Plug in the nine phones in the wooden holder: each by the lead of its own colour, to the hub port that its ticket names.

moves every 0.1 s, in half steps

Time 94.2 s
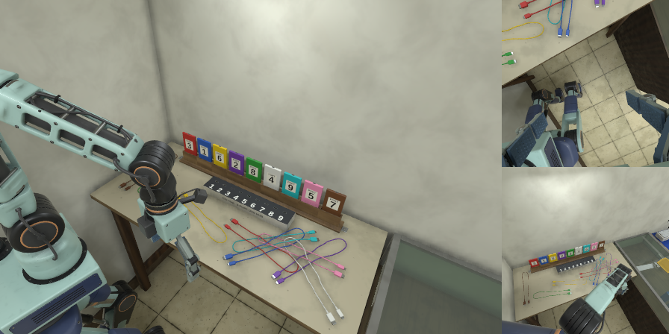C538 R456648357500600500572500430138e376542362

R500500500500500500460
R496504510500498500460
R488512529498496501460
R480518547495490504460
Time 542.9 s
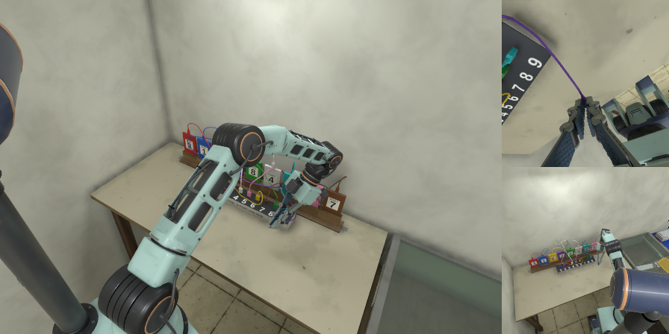C538 R523680417450583478539499408006e493586388

R479396502497510499500
R468400502496512500500
R460404503496512501500
R448410504496512501500e454448476
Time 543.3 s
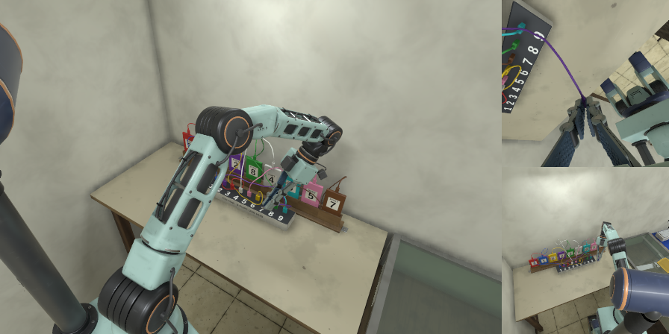C538 R516659417448583481531497405006e486574382

R437416504498514501500e446446474
R422428505498514501500
R414440506496514500500
R408460511496516500500
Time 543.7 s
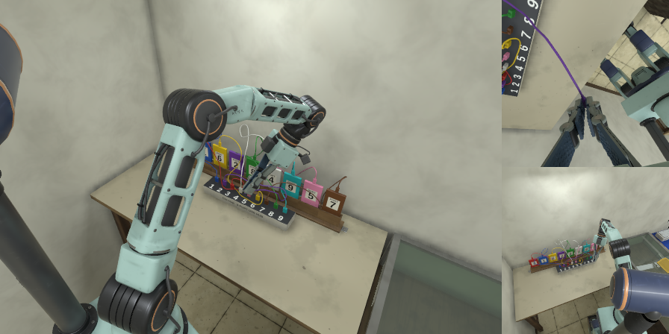C538 R498644418447584485520495402006e474561375

R400476514496516501500
R398494515496516501500
R400508519496516501500
R400522521496518501500
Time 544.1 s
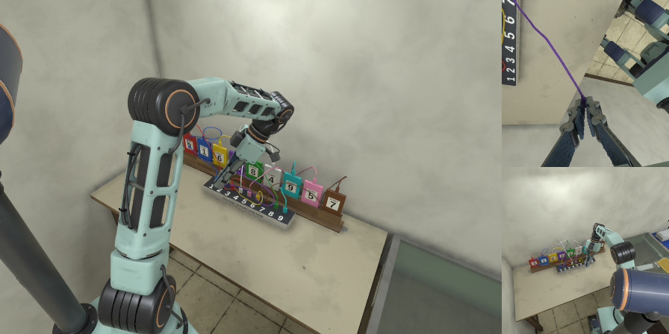C538 R476644422445583489507492401006e463554367

R403530522498518501500
R404534524498516501500
R405538525498516501500
R408544528497518499500
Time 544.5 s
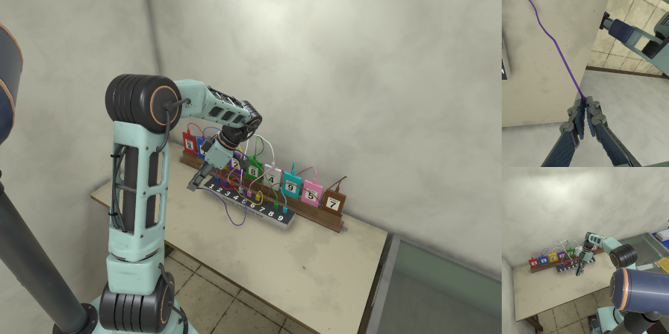C538 R455652426444583495495490401006e456551364

R412546529497518499500
R412552533498516501500e471508518
R418554537498514501500e470514527
R422558542498514501500
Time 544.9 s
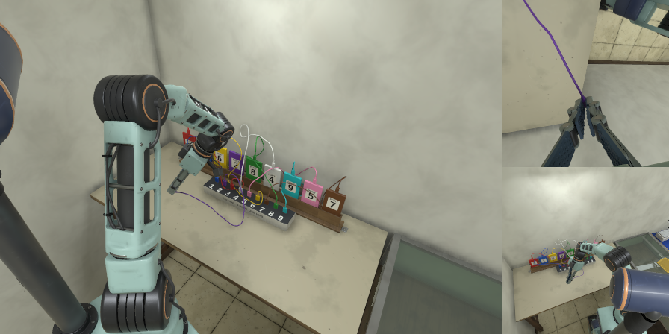C538 R436663434444583499483487402006e449553368

R427562542498516501500
R432566545501514502500
R436568545501512502500
R440572544500512500500
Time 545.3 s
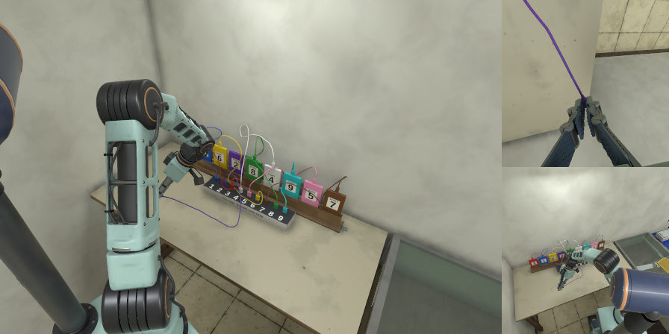C538 R421678443443582503474485405006e445559377

R442576543500512500500
R447582541501510502500
R452586536501508502500e477556555
R466576529
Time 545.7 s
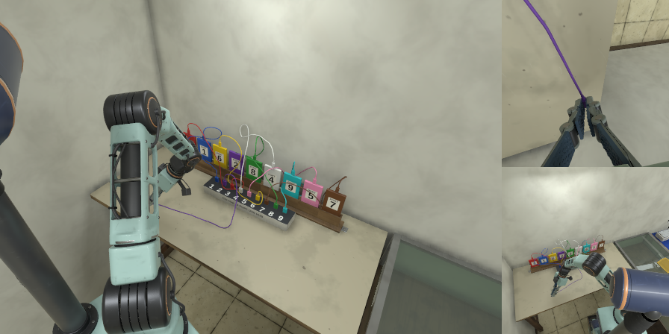C538 R410696450443582506468484407006e440570389

R478564520502504499500
R486550512
R490534508
R497516503
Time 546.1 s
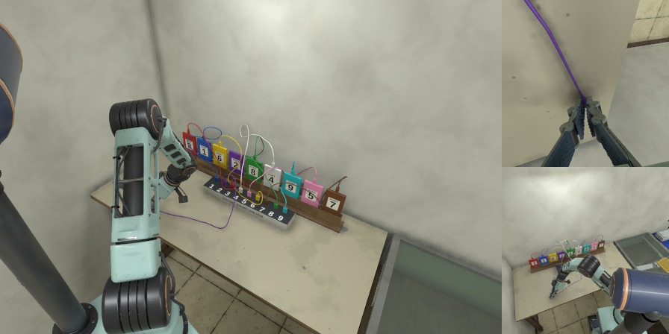C538 R407706453443582507466485407006e438578395

R501504502
hold
hold
R500498500500500500520
hold
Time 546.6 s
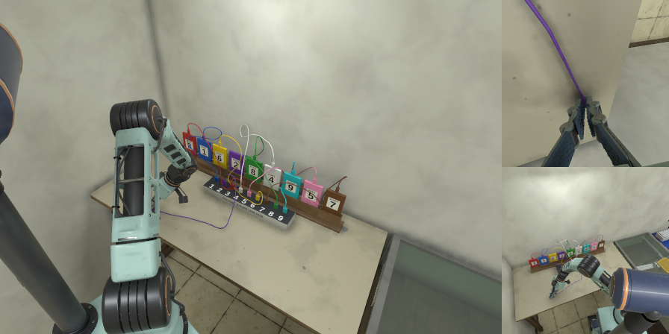C538 R407706453443582507466485407008e438578395

R500496500
R502496499
R511490496507500506500
R522484491514500509500
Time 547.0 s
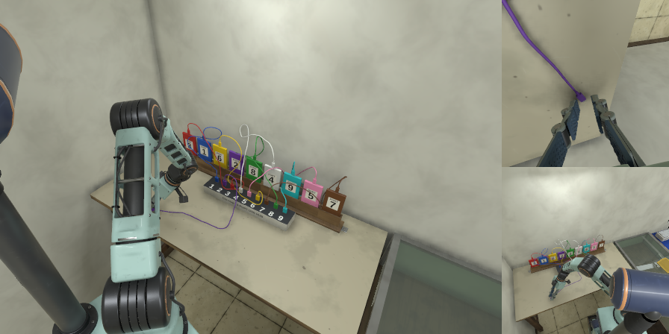C538 R408704453442581509467486407026e440577395

R528478489520502511500
R528478489520502511500
R528480489518500512500
R525482492517500510500
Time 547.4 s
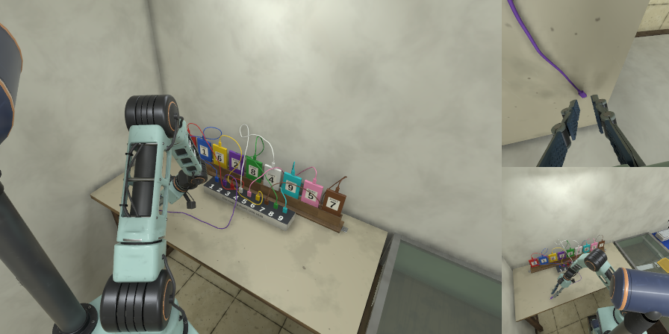C538 R414700450436574520466497406026e449573392

R517488495511500506500
R505496496503500503500
hold
hold
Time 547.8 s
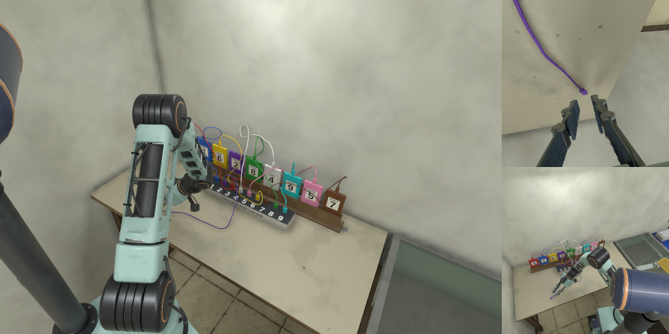C538 R416699449434571524466500406026e453572391

R491506506498490501494
R483512511497482499500
R479518513499476498500
R480518510499472498500
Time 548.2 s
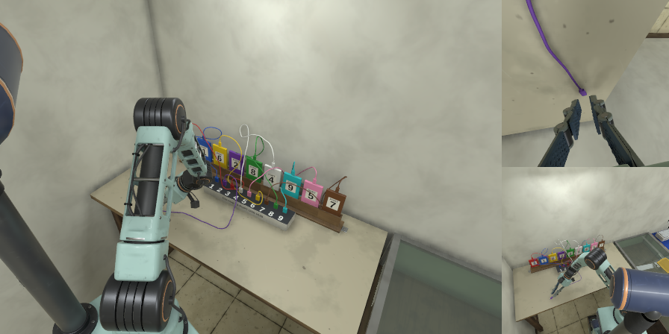C538 R413701451432571516477500403020e451576395

R484524509500480500500
R486530508500490500500e487532522
R489526504500496500500
R492518501
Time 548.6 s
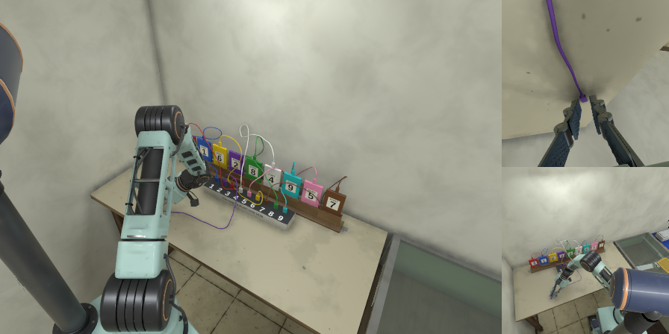C538 R410706453430571508488499401020e449583399

R498510501
hold
hold
R500502500500500500490
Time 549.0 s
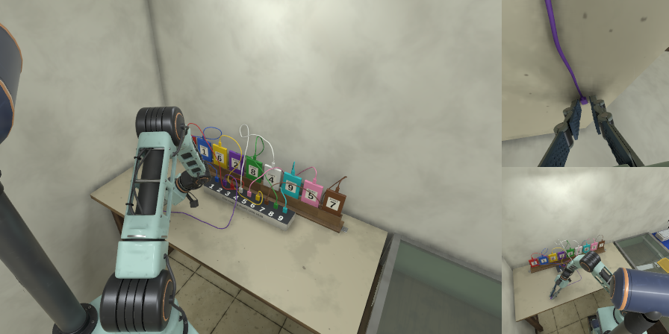C538 R410707453430571508488499401020e449584400

R500502500500500500490
R500502500499500498482
hold
hold
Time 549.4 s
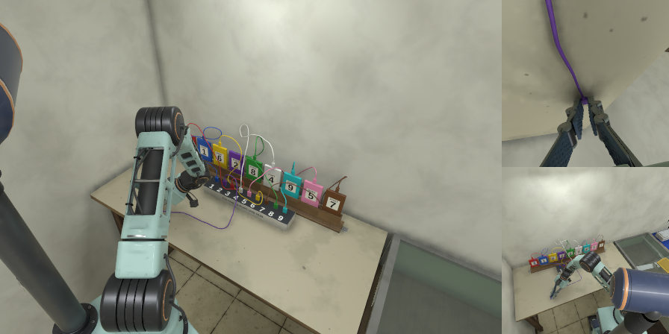C538 R410707453431572508488499401011e449584400

R502502499
hold
hold
R500482500
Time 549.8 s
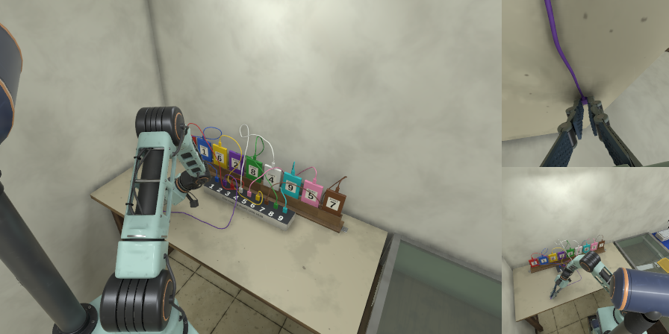C538 R410707453431571508488499401011e449584400

R500458500
R500430500500496494500
R500418500497490488500
R504408505497484482500
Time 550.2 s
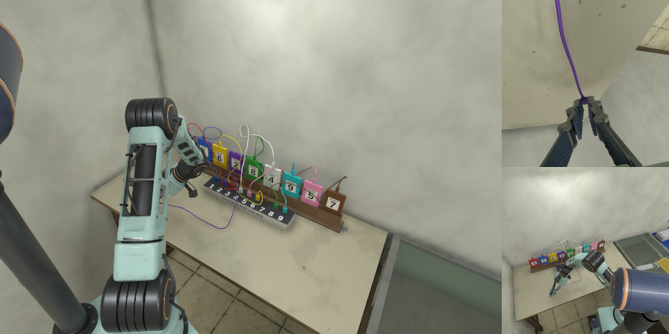C538 R410694453434575506491499400011e446574393

R513408510498480475500
R522418513499478470500
R533432517500478468500e462482476
R541450520501478470500
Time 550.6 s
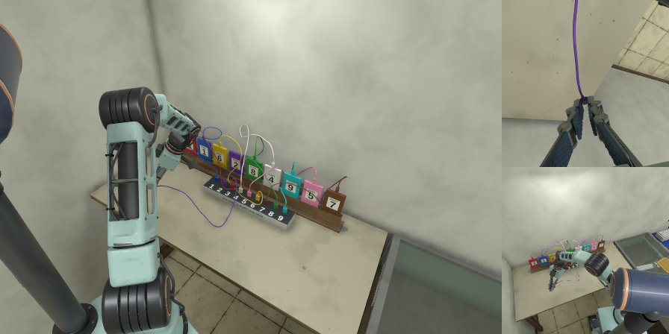C538 R414676456451587497506500400011e439567386

R545460521503476471500
R548470522505476470500
R548476522505478470500
R546482523507478469500
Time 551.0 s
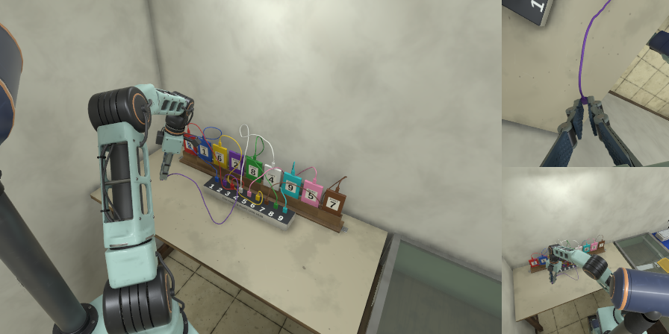C538 R424669461472596493523500403011e435568385

R548484522510478470500
R544484519510478472500
R544484519510478472500
R543484517512478471500
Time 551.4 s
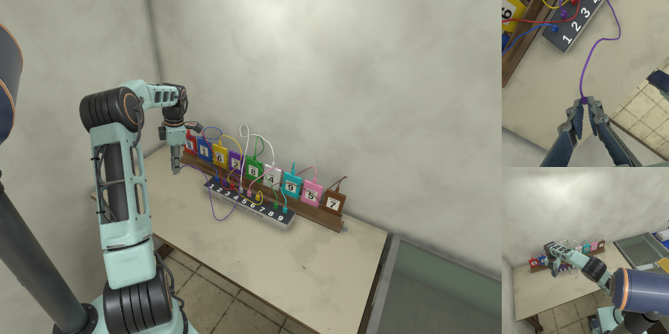C538 R434665465494600497540500408011e431567384

R544484519514478471500
R545484516515478472500
R543486517516478474500
R546486518516478474500
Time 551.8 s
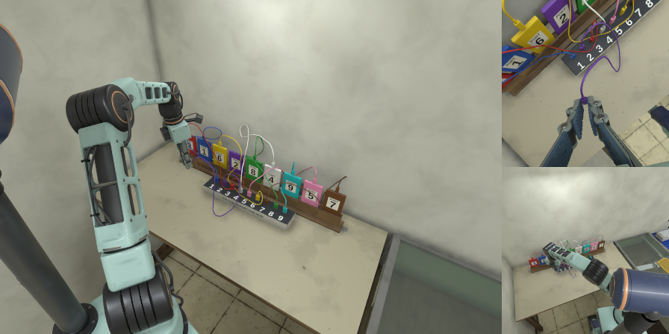C538 R444662469514599509555500416011e428564380

R548484517517478474500
R549486519518478475500
R551486520521478477500
R555488523522478478500e490486476
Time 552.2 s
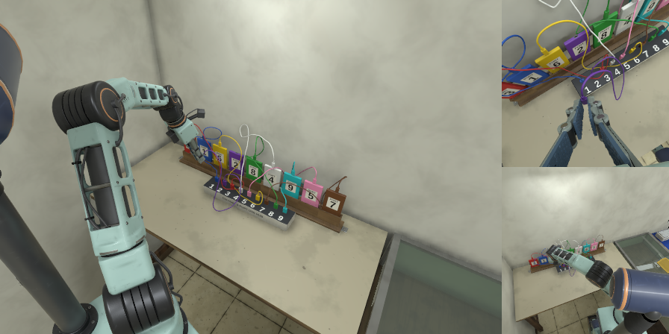C538 R455659473528592526568500427011e426561374

R558490526522478478500
R564492530523478478500
R569496537524478480500
R576502545523478482500
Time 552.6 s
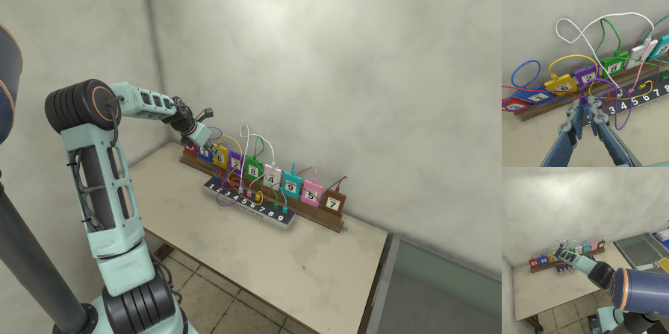C538 R469657480536581547579500439011e426559372

R579508552522482485500
R570514552516488491500
R555518547507494497500
R538520534
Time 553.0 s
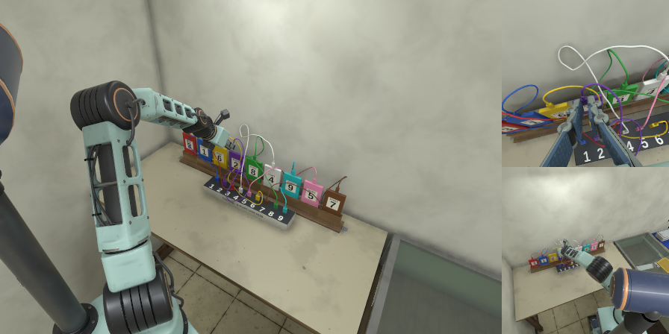C538 R483660491536573559585500447011e433563380

R520520522
R509512511502500499500
R501504504
hold
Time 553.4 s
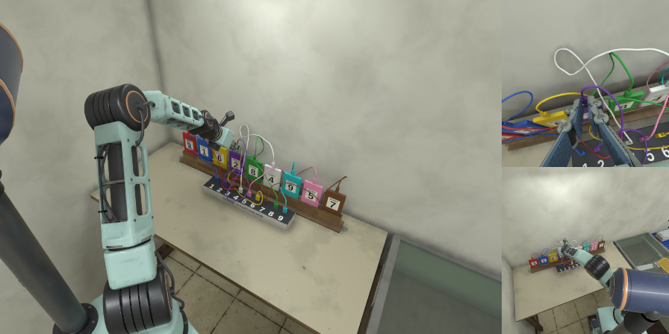C538 R486662494536572559585501448011e435565383

hold
R498504501
R494508500501500497500
R496510500
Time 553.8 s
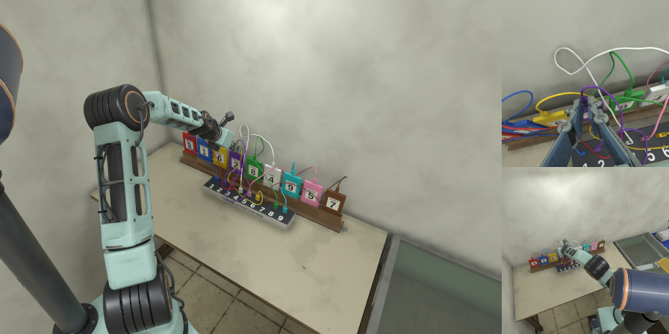C538 R485663494536572559585500448011e434566383

R497512499
R502512499
R500512500
hold
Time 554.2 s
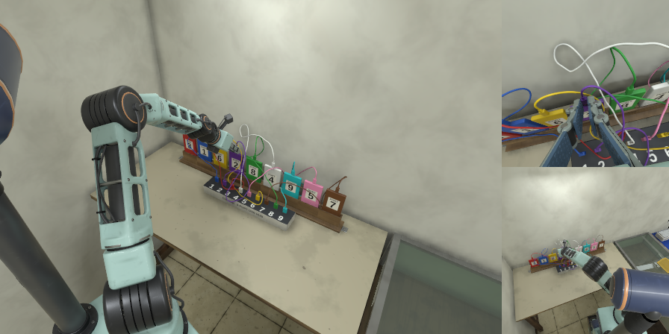C538 R485665494537571560585500447011e433567384

hold
hold
hold
R500512500
R500516500
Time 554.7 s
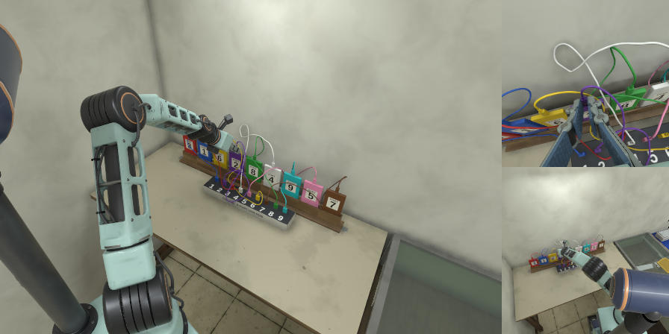C538 R485665495537570561585500448011e432567384

R497522499
R497526499
R497528499
R499526498
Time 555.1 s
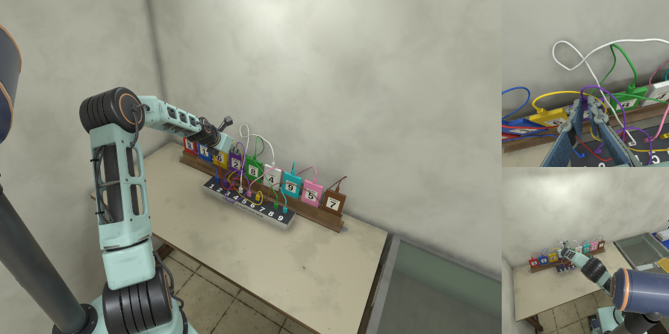C538 R485666495538570561585500447011e431568385

hold
hold
R500514500
R500506500
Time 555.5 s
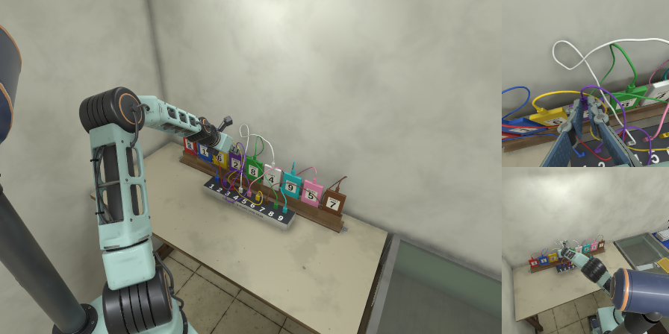C538 R485666494537570561585500447011e431568385

R501500502
R501496502
hold
R500496500
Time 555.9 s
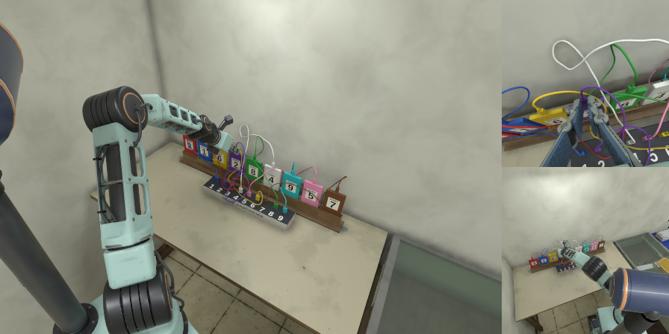C538 R485666495537572559585500447011e433568385

hold
hold
R500498500500500500519
hold
hold
